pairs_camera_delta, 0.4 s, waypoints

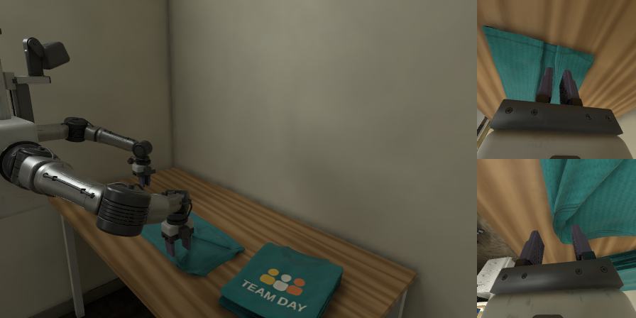R -202 300 1091, -2 95 30, 73 -19 66, 50. L -458 119 1579, -3 96 29, 73 -18 66, 16. Base. Camera 690, 3 -96 -29

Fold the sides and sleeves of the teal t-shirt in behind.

R: position x=-8 y=+11 z=+5 rotation rx=+0.1 ry=-0.1 rz=+0.0 | L: position x=+0 y=+0 z=+0 | base forward=+1 left=+0 turn_left=+0.0
